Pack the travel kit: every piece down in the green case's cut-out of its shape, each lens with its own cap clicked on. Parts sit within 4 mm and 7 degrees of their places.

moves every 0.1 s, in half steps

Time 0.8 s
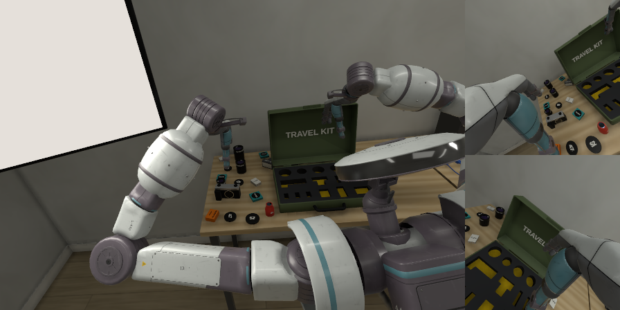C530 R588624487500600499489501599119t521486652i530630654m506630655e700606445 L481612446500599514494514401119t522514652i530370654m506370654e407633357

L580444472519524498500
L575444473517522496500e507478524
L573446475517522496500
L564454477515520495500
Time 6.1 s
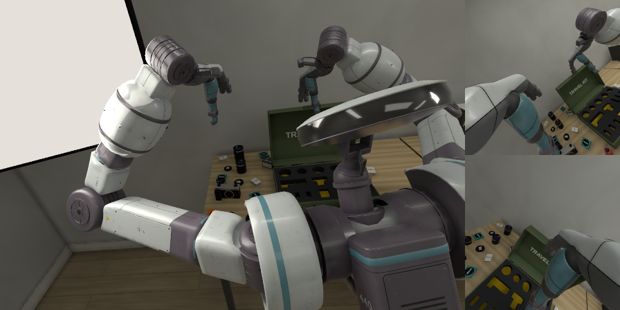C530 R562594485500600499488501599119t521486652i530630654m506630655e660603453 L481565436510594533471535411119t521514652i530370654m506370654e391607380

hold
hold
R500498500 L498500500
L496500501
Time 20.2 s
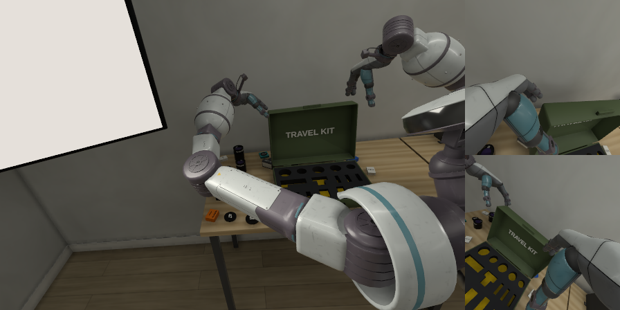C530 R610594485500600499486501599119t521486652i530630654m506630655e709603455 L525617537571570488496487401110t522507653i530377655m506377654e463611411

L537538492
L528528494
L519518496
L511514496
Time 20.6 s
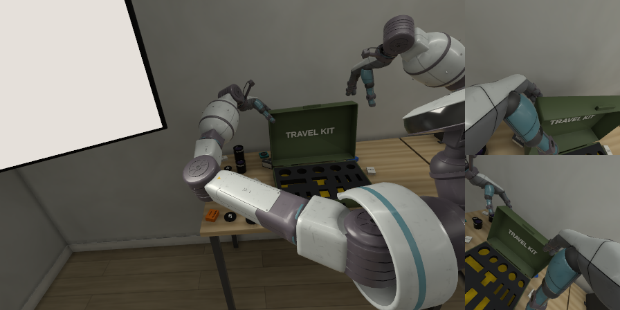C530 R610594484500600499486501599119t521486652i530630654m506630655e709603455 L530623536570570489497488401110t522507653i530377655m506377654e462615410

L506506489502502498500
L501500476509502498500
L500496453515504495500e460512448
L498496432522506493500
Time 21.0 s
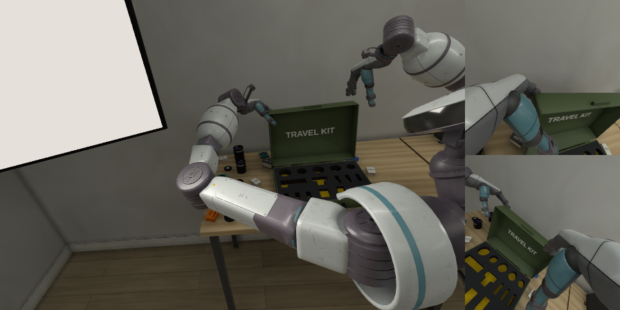C530 R610594485500600499486501599119t521486652i530630654m506630655e709603455 L531622529572569493494496400111t522507653i530375654m506377654e457617404

L499500412526510491500
L499508400531512490500
L500516398533514489500i500503501e448544392
L501524400533514489500e457540396
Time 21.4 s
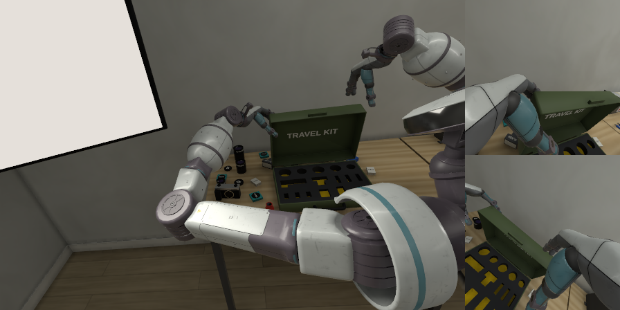C530 R610594484500600499486501599119t521486652i530630654m506630655e709603455 L531624508576565504486521403110t522507653i530376654m506377654e445626383

L502534404533516491500e466542401
L502540408535516491500i499502501e474540404
L499542418532516493500e480530414
L499542428528516496500
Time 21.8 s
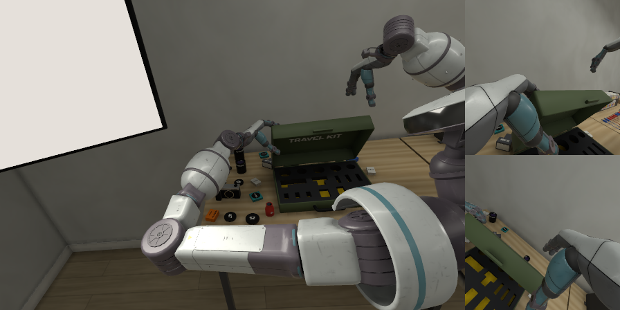C530 R610593484500600499486501599119t521486652i530630654m506630655e709603455 L531632490579560511478545414109t522507653i529378655m506377654e439633361

L502544435527514498500i500501500
L503550441527514498500
L502550445525514497500i501499499
L501554449527514500500e503538458
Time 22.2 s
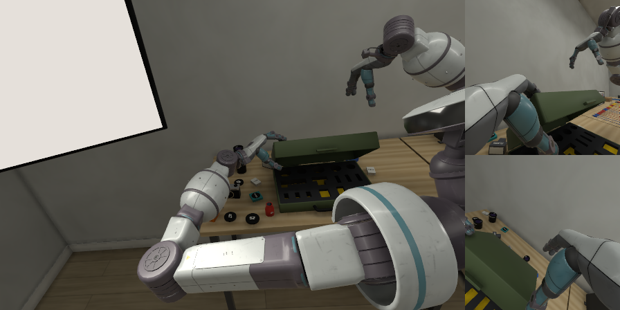C530 R610594484500600499486501599119t521486652i530630654m506630655e710603455 L531642477581556516471562427109t522507653i530378655m506377654e438641349

L500558451528514502500
L502562451528516502500i500499500
L504570452530516502500t500499501
L503572458530514502500
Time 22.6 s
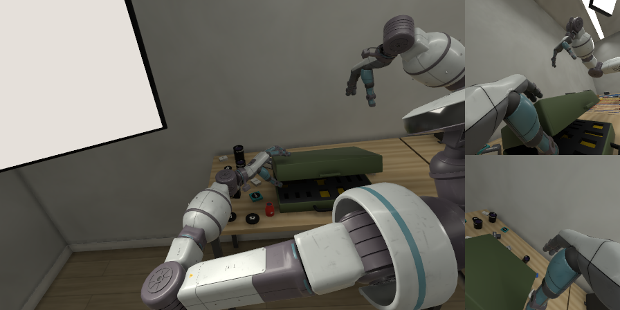C530 R610594484500600499486501599119t521486652i530630654m506630655e709603455 L532656467582554520463576446112t522509653i530377655m506377654e440651340

L503564468528512504500e529580478
L503550476521510505500t500498501e532578486
L503536484514508503500t500497501e526558491
L502520492508506500500e519538496
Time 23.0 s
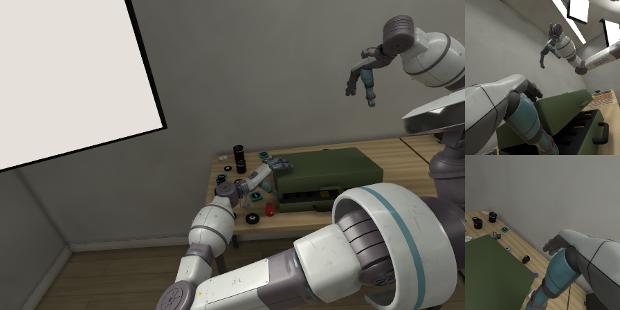C530 R610593485500600499486501599119t521486652i530630654m506630655e709603455 L532665462582553523458582460113t521510653i530377655m506377654e445665336

L501512496t500496501e515528499
L502506498502502500500t500495501e510520500
L502502500
hold
Lt501496501
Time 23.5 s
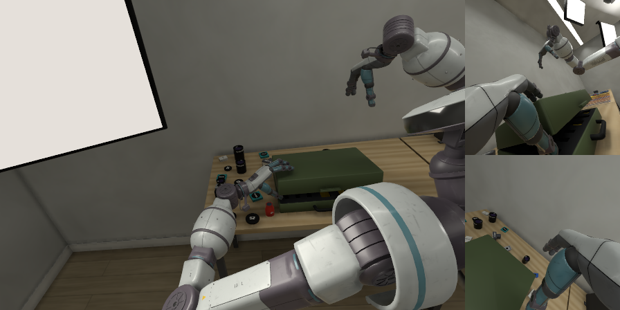C530 R610594484500600499486501599119t521486652i530630654m506630655e709603455 L532667462582553523458582462110t521507653i530377655m506377654e447669335

hold
R499500506500498500500t500503501i500497501m500497500
R498498518500496500500t500506501i500493501m500493500e505492497
R495512532500492500500t500510501i500490501m500490500e521482488
R492536547500488500500t500511501i500490500m500489500e540474478
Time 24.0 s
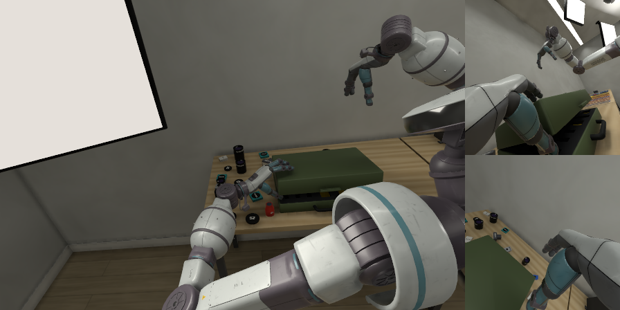C530 R610594488501600499483501598110t522493653i530622655m506624654e711601454 L532667462582553523458582462110t521507653i530377655m506377654e448669335

R488564563500484502500t500511500i500490500m500489500e544482475
R490582576502482502500t500511500i500490500m500489500e532516484
R488594581502480502500t500510500i500489500m500489500e515550497
R486602583502480502500t500502500i500499500m500499500e508564502
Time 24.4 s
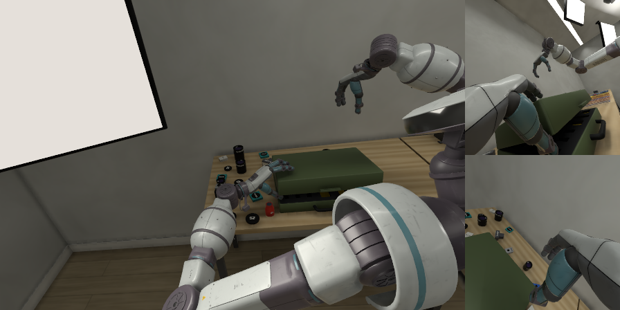C530 R607611503501600499470501595083t522506653i530609655m506610654e717603451 L532667462582553523458582462111t521508653i530377655m506377654e448670335

R486600583502480502500t500514500i500492500m500495500e499560504 Lt501496501
R486600581502480502500t500501500i500499500m500498500e497560503
R486598581502480502500t500503500i500497500m500495500e489558506
R487602579502480502500t500505500i500496500m500497500
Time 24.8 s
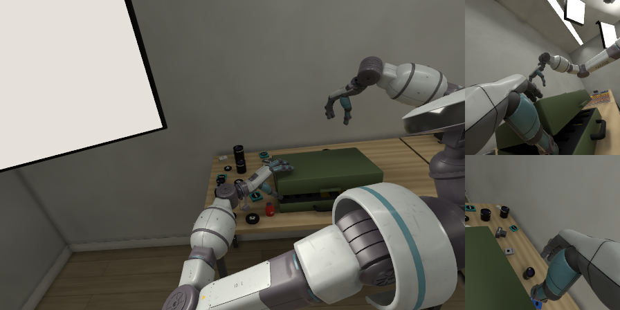C530 R604632521501600499456501590074t521512654i530605655m506606655e715615452 L532667462582553523458582462111t521508653i530377655m506377654e447670335

R487606577502482502500t501519498i500488499m500493499e478570507
R488608573502482502500t500499500i500501500m500499500e476570505
R489610561502484502500t500494500i500503500e479558504
R491606549504488501500e486550499
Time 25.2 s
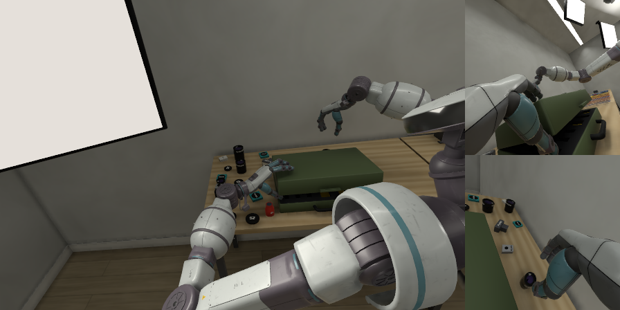C530 R602655537500600498444501583066t522516653i530603655m506603654e710628454 L532667462582553523458582462111t521508653i530377655m506377654e447669335

R495596532504492501500e490546498
R497580516e497536495 Lt501495501
R501562506
R500540502
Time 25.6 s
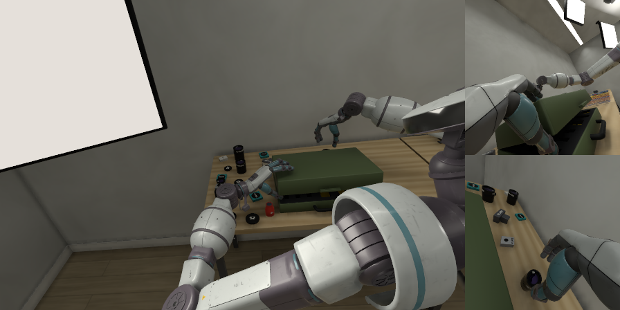C530 R601673541500600500441500581071t522512653i530604655m506604654e708636453 L532667462582553523458582462110t521507653i530377655m506377654e447670335

R500524500
R500510500
R500504500
hold
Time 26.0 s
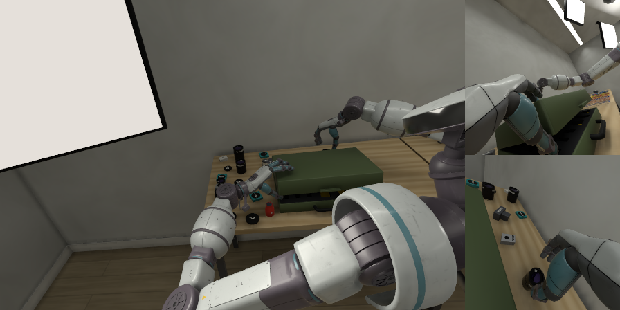C530 R601676541499600500441500581071t522512653i530604655m506604654e708638453 L532667462582553523458582462110t521507653i530377655m506377654e447670335

Lt501497501
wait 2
Rt500499500i500502500
Rt500493500i501508501m500504500
Rt500484501i502515501m501513501
Rt500479499i503522499m502521500
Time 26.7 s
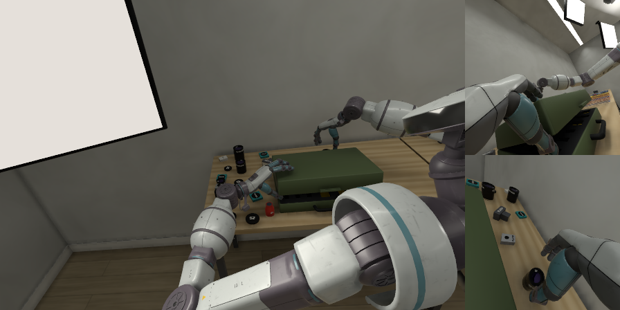C530 R601676541499600500441500581092t521501654i531615656m506612655e708638453 L532667462582553523458582462111t521508653i530377655m506377654e447670336

Rt500481498i503515499m503521500
Ri502509498m502514499
Ri501504499 Lt501495501
hold
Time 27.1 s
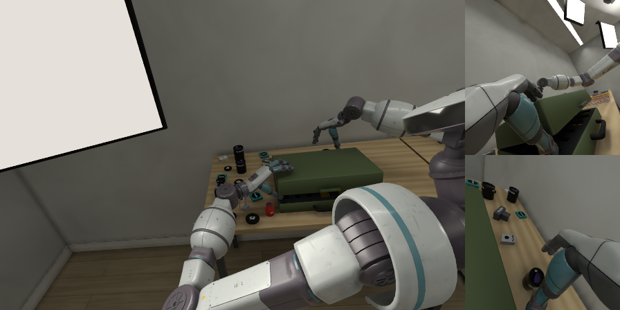C530 R601676541499600500441500581119t521487652i533627655m509630655e708638453 L532667462582553523458582462110t521507653i530377655m506377654e447670336

hold
R502510498498498500500t500507501i500497500m500496500
R504522499t500511501i500492500m500493500
R506536501t500512501i500490500m500490500
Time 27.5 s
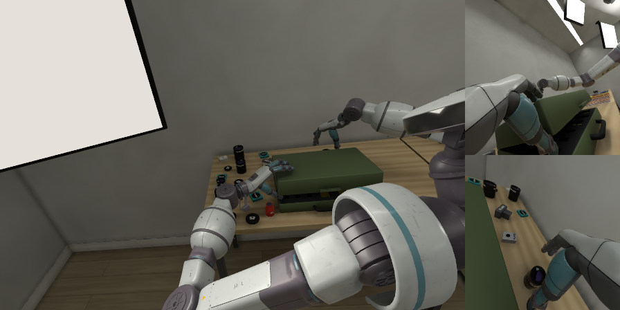C530 R601679541500600499440501580108t522495653i533622656m509625654e708639453 L532667462582553523458582462110t521507653i530377655m506377654e447670336

R505544503t500510500i500492499m500489500
R504540501t500510500i500493499m500489500
R500528500t500511500i500492500m500489500 Lt500497500
R500516500t500511500i500490500m501489500
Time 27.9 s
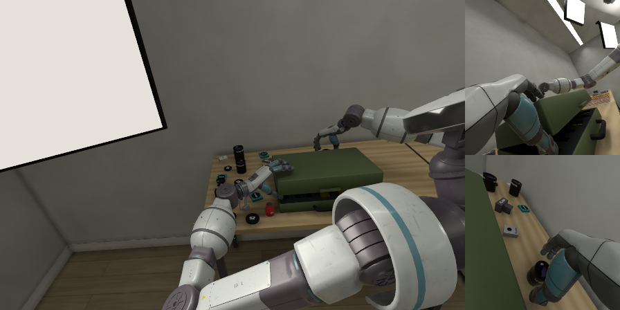C530 R601687541500600499440501580084t522507653i533612654m509611654e708643452 L532667462582553523458582462109t521506653i530377655m506377654e447670335

Rt500511500i500489500m501489500
Rt500511500i500489500m500489500
Ri500489500m500490500 Lt501498501
Rt500506500i500496500m500496500
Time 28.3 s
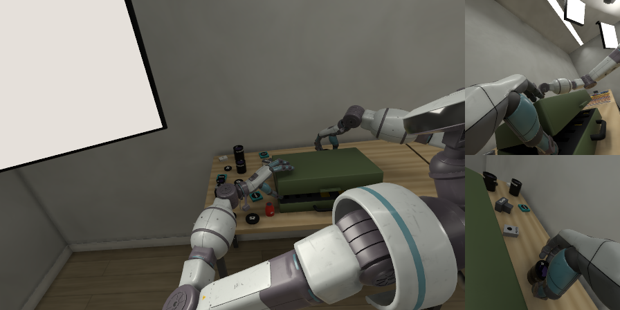C530 R601687541500600499440501580059t522519653i533598655m509598654e708644451 L532667462582552523458582462110t521507653i530377655m506377654e448670336

Rt500497500
Rt500499500i500498500m500498500
Rt500502500
R500502500t500501500i500499500m500499500
Rt500504500i500497500m500497500
Rt500504500i500495500m500495500
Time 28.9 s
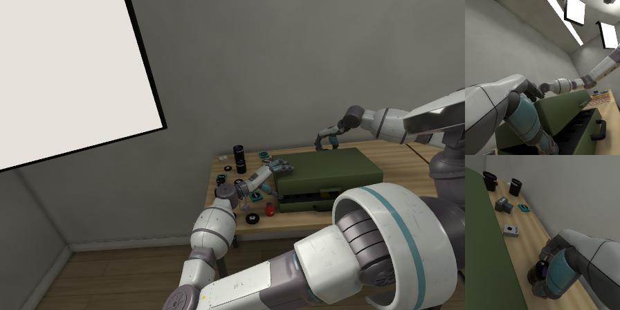C530 R601688541500600499440501580056t522520653i533596655m509596654e708644451 L532667462582552523458582462110t521507653i530377655m506377654e448670336

hold
Rt500504500i500495500m500495500
Rt500504500i501495500m500495500
Rt500504500i501495500m500495500
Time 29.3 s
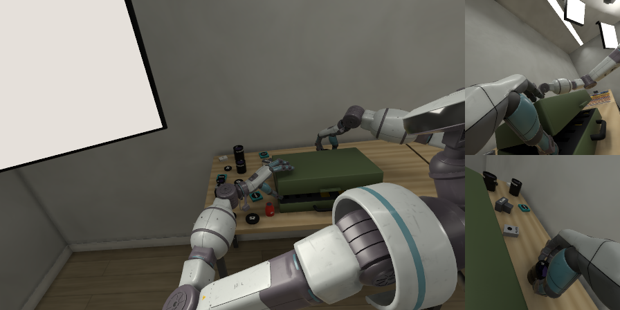C530 R601688541500600499440501580045t522524653i533590655m509590655e708644451 L532667462582552523458582462111t521507653i530377655m506377654e448670336

Rt500499500i500495500m500500499
Rt500505499i499498500m500497499
Rt501515497i499495499m500493498
Rt502524495i499491498m499489497 Lt500497501
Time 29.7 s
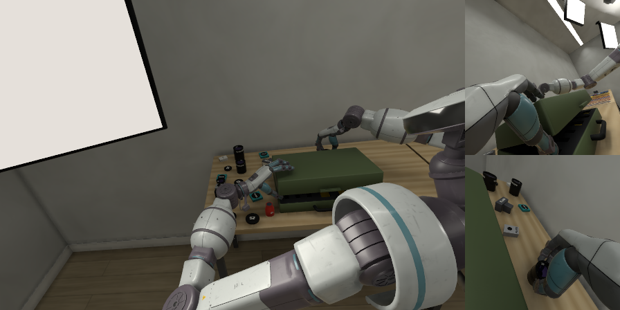C530 R601688541500600499440501580042t522525653i534587655m509589654e708644451 L532667462582552523458582462111t521508653i530377655m506377654e448670336

Rt502525495i499490498
R502492500t501525494i499489497m499488496
R506482501 Lt501496502
R521470507
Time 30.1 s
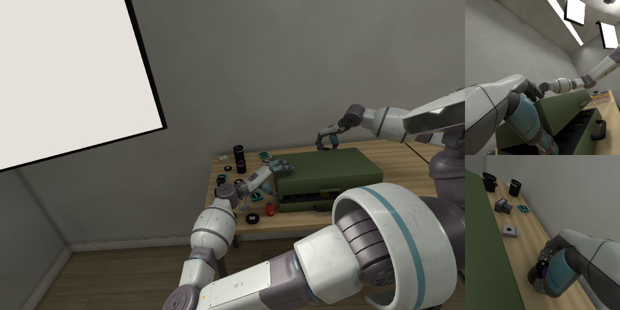C530 R602685542500600499440501580041t522527653i534587654m508589654e709643452 L532667462582552523458582462112t521509653i530377655m506377654e447670336

R540466515e519474498 Lt501495502
R564470526
R585482533
R605492535 Lt501492502
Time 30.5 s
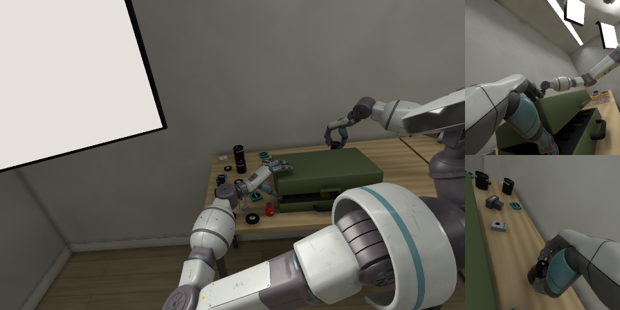C530 R618680548500600499440501580041t522527653i534587654m508589654e715639449 L532667462582552523458582462112t521509653i530377655m506377654e447670335

R614496529e551492472
R618498503e566490461 Lt500493501
R618498476e582492444 Lt500493501
R606498447e588494433 Lt500493501
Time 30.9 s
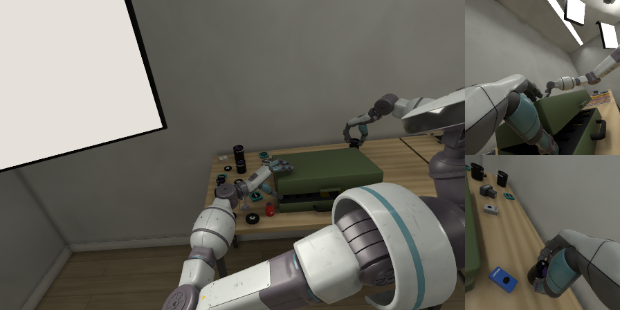C530 R643680546499600499440500580040t522527653i534587654m508589654e729638440 L532667462582552523458582462109t522506653i530377655m506377654e447670336

R592500426e590492425
R574504422e582490424
R562510430
R545518444 Lt501496501
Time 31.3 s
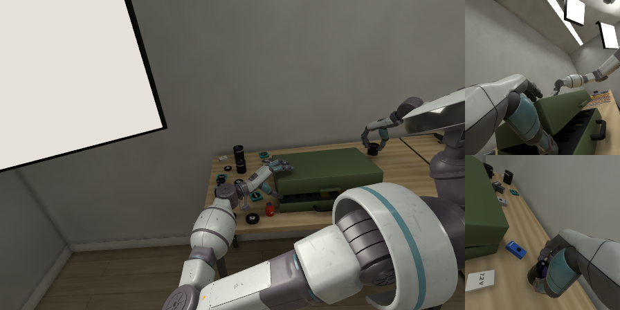C530 R659681530500600500440500580040t522527653i534587654m508589654e747636424 L532667462582552523458582462109t521506653i530377655m506377654e448670335

R531528460
R517528479
R508524493
R500516498 Lt501497501
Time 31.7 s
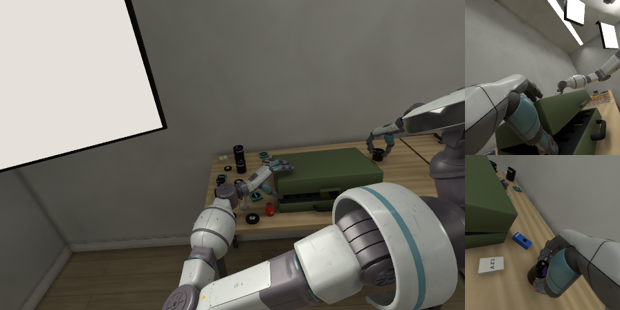C530 R662687526499600499440500580040t522527653i534587654m508589654e751637418 L532667462582552523458582462109t521506653i530377655m506377654e448670336

hold
R500500500
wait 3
Rt501512498i499494499m500494499
R500498500t501500500i500499500m500499500 Lt501496500
Rt500499500i500501500m500501500
R500498500
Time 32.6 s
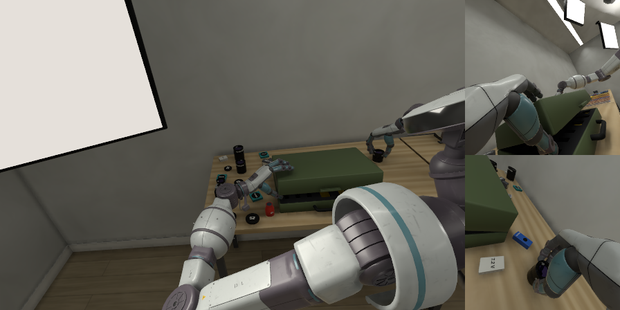C530 R662687526499600499440501580044t522524653i534587655m508590655e751637419 L532667462582552523458582462109t522506653i530377655m506377654e448670336

Rt499500500i500501500m500501500
R500496500i500501500m500501500 Lt500499501
R500484500t500496500i500506500m500505500
R498470502t500492500i500510500m500509500 Lt500499501
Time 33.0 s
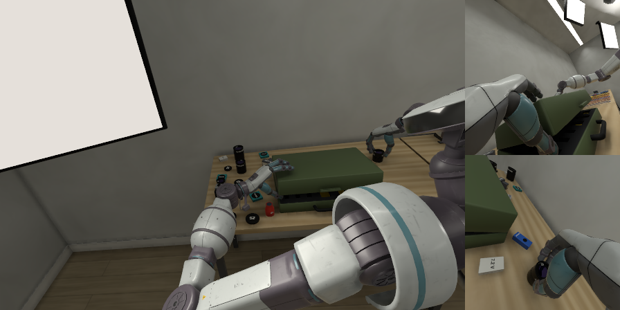C530 R662686526499600499440501580047t521523653i534590655m508592655e751636419 L532667462582552523458582462110t521507653i530377655m506377654e448670336

R491462504500498500500t500491500m501507500
R479462510500496500500t500496500
R458466522500494500500i499502500e472492537
R436472531500490500500e456496552 Lt501496501
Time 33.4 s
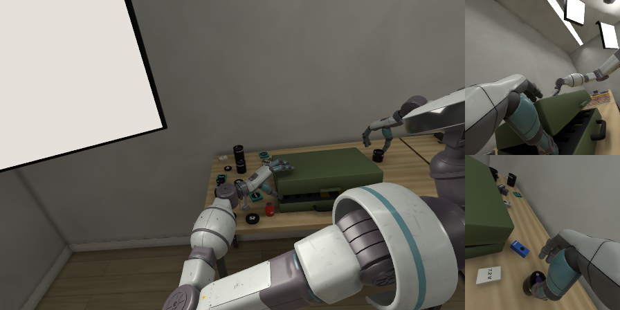C530 R657678529499600499438500579062t521516653i534598655m509599655e748635423 L532667462582553523458582462111t521508653i530377655m506377654e448670336

R414486539500486500500t500501500e437506566
R399496541500484500500e425512570
R388500537502484500500e420512568
R382500525502482500500e417510564
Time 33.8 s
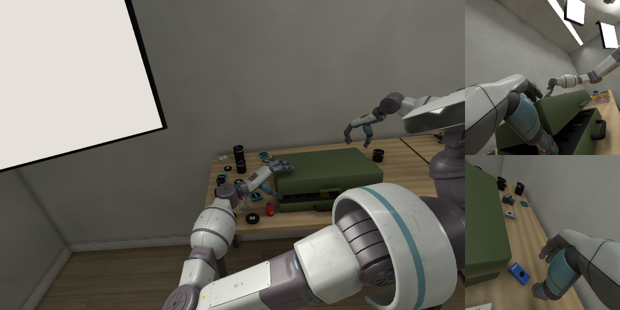C530 R635676537499600499429500571061t521517653i533599655m509599655e732637438 L532667462582553523458582462111t521508653i530377655m506377654e447670336

R380500515502482500500e415508559 Lt501496501
R379500509502482500500e419504552
R379502502502482500500 Lt501495501
R380498498500482500500
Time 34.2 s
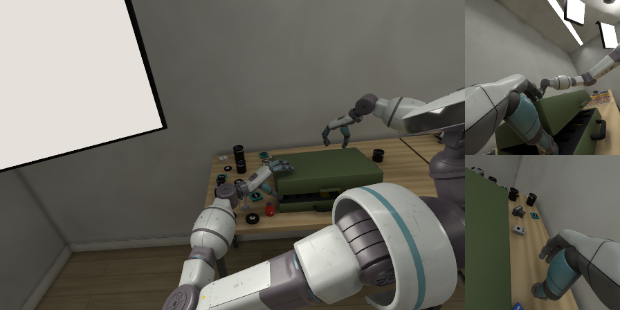C530 R609676540500600499420500560061t521517653i533599655m509599655e714638450 L532667462582553523458582462111t521508653i530377655m506377654e447670336

R380500496500482500500
R378500494502482500500e410502536
R378504494502482500500e409500531
R380508494502482502500e405498531
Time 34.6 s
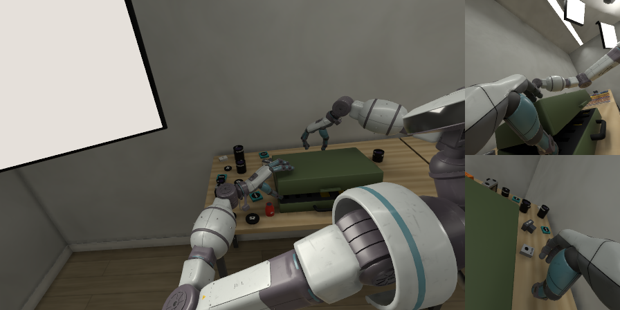C530 R582676539500600499413501548061t521517653i533599655m509599655e693639459 L532667462582553523458582462110t521507653i530377655m506377654e448670336

R389518494500482502500
R403526495500486500500 Lt501497501
R431538495502490500500
R460544497502494500500
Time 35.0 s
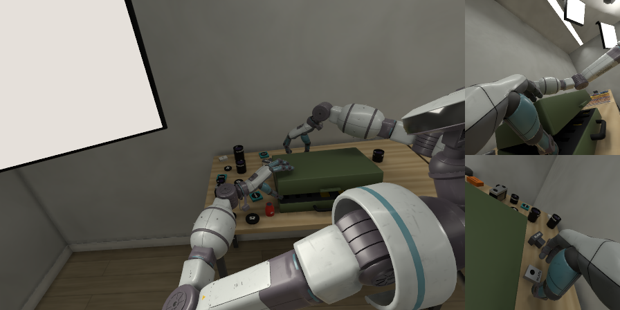C530 R561682538500600498408501538061t521517653i533599655m509599655e675641463 L532667462582552523458582462110t522507653i530377655m506377654e447670336

R485540501
R496526499
R502516500
hold
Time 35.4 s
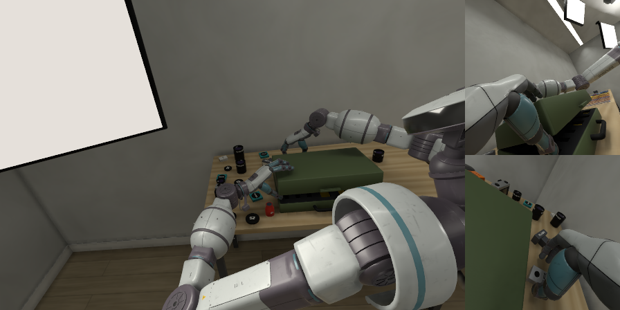C530 R558688538500600499407501537061t521517653i533599655m509599655e672644462 L532667462582552523458582462111t521508653i530377655m506377654e447670336

R502502500
hold
hold
hold
R502504502500498500500t500504500i500497500m500496500
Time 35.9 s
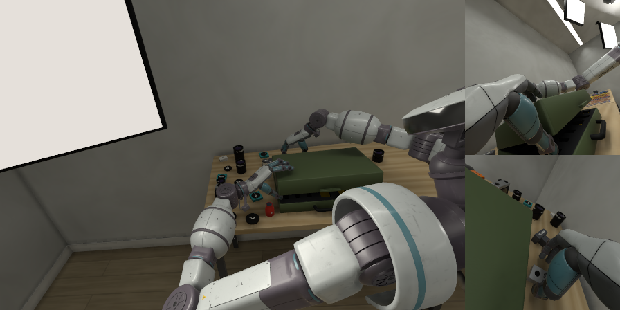C530 R559689538500600499407500538061t521517653i533599655m509599655e673644462 L532667462582552523458582462111t521508653i530377655m506377654e448670336

R502512502500496500500t500505500i500495500m500495500
R502522502t500505500m500495500
R502526502500496500500t500504500i500495500m500495500
R502524502t500504500i500495500m500495500 Lt501495501
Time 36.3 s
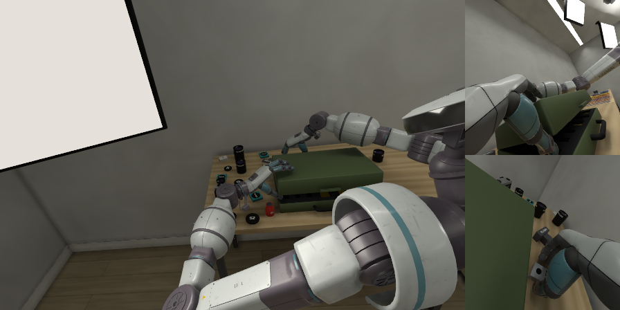C530 R559693538500600499406501535051t521522653i533594655m509593655e672646461 L532667462582552523458582462111t521508653i530377655m506377654e447670336

R502518502t500504500i500495500m500495500
R500512500t500504500i500495500m500495500
Rt500504500i500495500m500495500
Rt500504500i500495500m500495500
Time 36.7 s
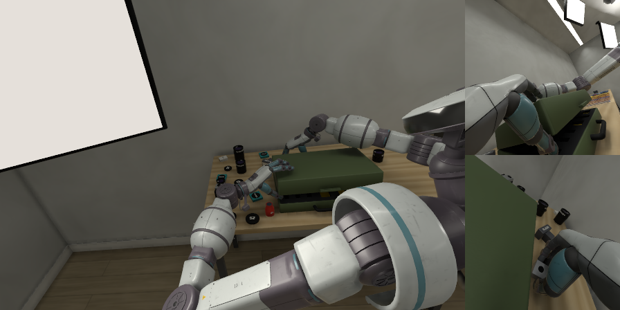C530 R559696538500600499406500535040t522527653i533587655m509587655e671648461 L532667462582552523458582462110t521507653i530377655m506377654e448670336

R502500500t500505500i500495500m500495500
R502500500t500505500i500495500m500495500e504494501 Lt501497501
Rt500503499i500499499m500499499
Rt500509498i500496499m500496498
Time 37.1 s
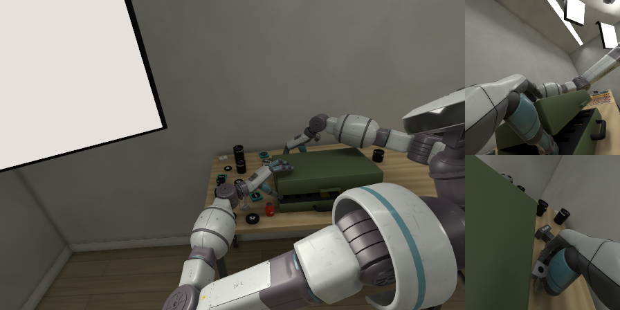C530 R559696539500600499406500535035t522528654i533584655m509583655e672647461 L532667462582552523458582462111t521508653i530377655m506377654e448670336

R500500500t501515496i499494498m499494497
R500490500t501517496i499492498m499492497
R500478500i499492498
R502458498i499491498m500492497
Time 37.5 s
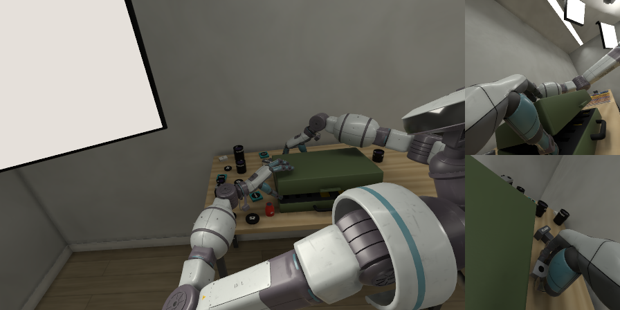C530 R559694539500600499406500534033t522530653i533584654m509583654e672646462 L532667462582552523458582462111t521508653i530377655m506377654e447670336

R504438499
R515418499m500492498 Lt501495500
R531412497e532456505
R564418496e560458499
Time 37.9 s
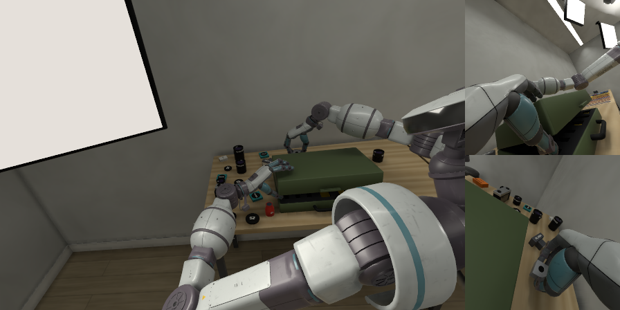C530 R562678538500600499406500535033t522530653i533584654m509583654e675639463 L532667462582552523458583462108t522505653i530377655m506377654e448670336

R593430494500502502500
R614454492 Lt500499501
R623476490
R627492491498502500500e599496468 Lt500499501
